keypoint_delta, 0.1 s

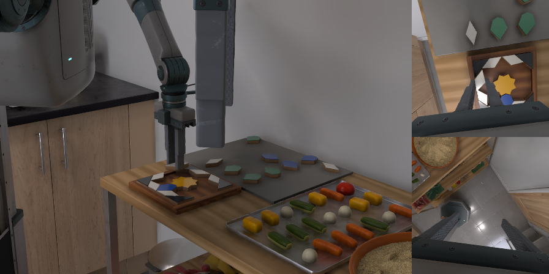R 12 156 549, 0 100 0, -10 0 -100, 128. L -80 575 1504, 1 100 1, 63 0 -77, 29. Base. Camera 1487, 0 32 95, 100 -1 0

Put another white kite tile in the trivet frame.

R500500500 L500501499496499504501499497 B500500500
